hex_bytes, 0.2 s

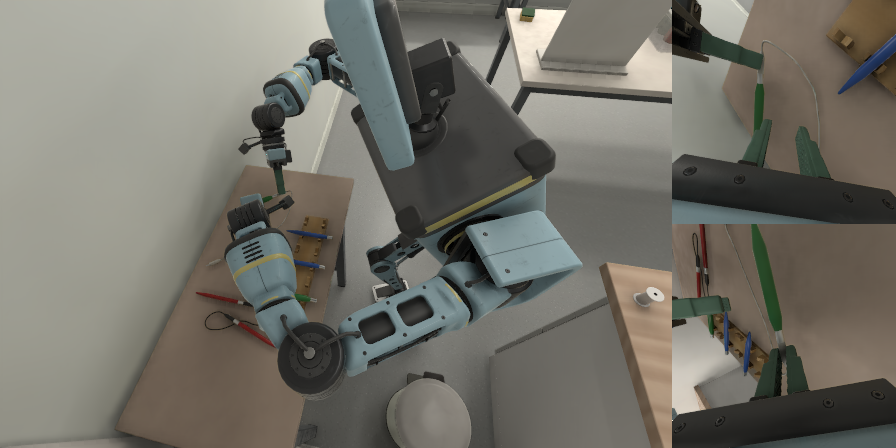R -191 692 578, 9 76 -64, -31 63 71, 8. L -233 672 468, -17 79 59, 21 61 -76, 32. Base. Camera 750, -3 84 55, 100 4 0

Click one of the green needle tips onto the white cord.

7BE8857DF67E7FB7A1FFF85C9A16D16A18888DFB57800800800
